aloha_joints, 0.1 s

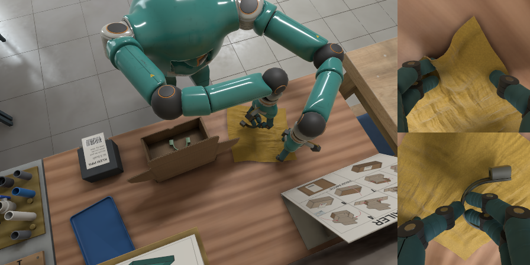R joints 136 19 -79 80 -85 89 69, 467 150 847, 13 0 -99, -93 -35 -12, 0, tips 0 -8 145, 12 10 146, -12 8 146. L joints 102 63 -55 91 -94 100 0, 575 214 797, -1 1 -100, 64 -77 -1, 60, tips 0 39 146, 12 -38 147, -12 -38 146. Torso joints 304. Base. Camera 715 -179 1646, -33 13 -93, 33 94 1
[1.788, 1.100, -0.963, 1.584, -1.633, 1.747, -0.004, 0.48, 0.000, 0.039, 0.146, 0.012, -0.038, 0.147, -0.012, -0.038, 0.146, 2.376, 0.338, -1.386, 1.392, -1.475, 1.549, 1.210, 0.00, 0.000, -0.008, 0.145, 0.012, 0.010, 0.146, -0.012, 0.008, 0.146, 0.304, 0.000, 0.000, 0.000]

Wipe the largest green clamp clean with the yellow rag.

[1.762, 1.106, -0.963, 1.587, -1.639, 1.716, -0.015, 0.48, 0.000, 0.038, 0.146, 0.012, -0.038, 0.148, -0.012, -0.041, 0.148, 2.342, 0.331, -1.409, 1.403, -1.506, 1.516, 1.219, 0.00, 0.000, 0.013, 0.133, 0.012, -0.008, 0.137, -0.012, -0.009, 0.138, 0.304, 0.000, 0.000, 0.000]
